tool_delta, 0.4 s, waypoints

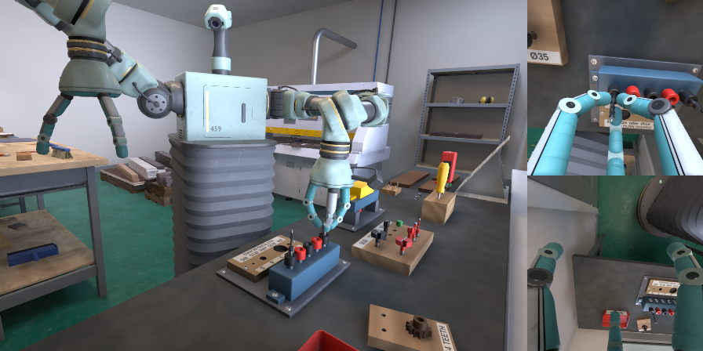R -309 73 532, 0 100 0, 90 0 44, 142, tips 0 -82 147, 71 41 147, -71 41 147. L 144 236 588, -2 100 3, -10 2 -99, 11, tips 0 11 145, 12 -8 146, -14 -7 146. Base. Camera 345, 1 22 98, 100 -3 0

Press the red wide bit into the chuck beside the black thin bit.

R500499501 L548479435500500500516t500511501i506497501m495496501 B500500500
